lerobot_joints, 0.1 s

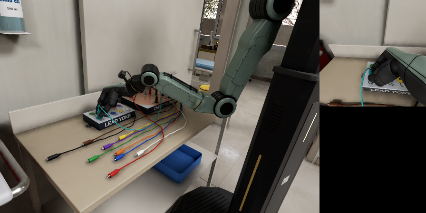R joints -67 8 107 -18 -69 71, 350 550 64, -7 58 -82, 99 12 0, 0, tips 18 43 148, 22 68 150, 8 54 77, -13 50 69. Torso joints 608. Base. Camera -378 748 424, 76 -51 -40, -52 -85 9
{"j1.pos": -66.9, "j2.pos": 8.5, "j3.pos": 107.0, "j4.pos": -18.1, "j5.pos": -69.2, "j6.pos": 71.2, "grip.pos": 0, "thumb_x.pos": 18.2, "thumb_y.pos": 43.3, "thumb_z.pos": 147.9, "index_x.pos": 21.9, "index_y.pos": 67.5, "index_z.pos": 149.6, "middle_x.pos": 8.3, "middle_y.pos": 53.9, "middle_z.pos": 76.7, "ring_x.pos": -13.5, "ring_y.pos": 50.1, "ring_z.pos": 68.7, "t1.pos": 608.3, "forward.pos": 0.0, "left.pos": 0.0, "turn_left.pos": 0.0}

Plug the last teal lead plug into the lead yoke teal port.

{"j1.pos": -66.7, "j2.pos": 8.3, "j3.pos": 105.8, "j4.pos": -18.1, "j5.pos": -68.2, "j6.pos": 71.4, "grip.pos": 0, "thumb_x.pos": 23.2, "thumb_y.pos": 77.3, "thumb_z.pos": 131.9, "index_x.pos": 28.9, "index_y.pos": 34.5, "index_z.pos": 131.6, "middle_x.pos": 8.2, "middle_y.pos": 54.0, "middle_z.pos": 76.2, "ring_x.pos": -13.5, "ring_y.pos": 52.1, "ring_z.pos": 67.7, "t1.pos": 608.1, "forward.pos": 0.2, "left.pos": 0.0, "turn_left.pos": 0.0}
